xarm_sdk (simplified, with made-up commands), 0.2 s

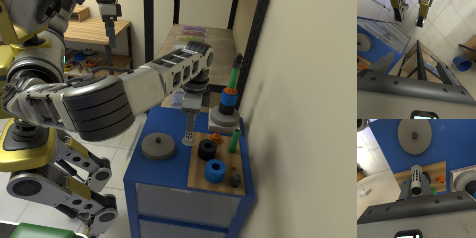R 438 -283 142, 1 -1 -100, 48 88 0, 23. L 270 110 269, 0 0 -100, 0 100 0, 110. Base. Camera 208 -746 558, 30 73 -61, 94 -34 6
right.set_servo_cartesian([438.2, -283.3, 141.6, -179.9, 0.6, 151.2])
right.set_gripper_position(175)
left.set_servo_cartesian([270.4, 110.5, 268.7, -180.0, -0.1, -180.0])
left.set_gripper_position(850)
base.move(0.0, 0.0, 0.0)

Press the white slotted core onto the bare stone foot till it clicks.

right.set_servo_cartesian([394.9, -248.5, 136.7, -180.0, 0.0, 151.1])
right.set_gripper_position(0)
left.set_servo_cartesian([270.5, 110.3, 269.0, -180.0, 0.0, -180.0])
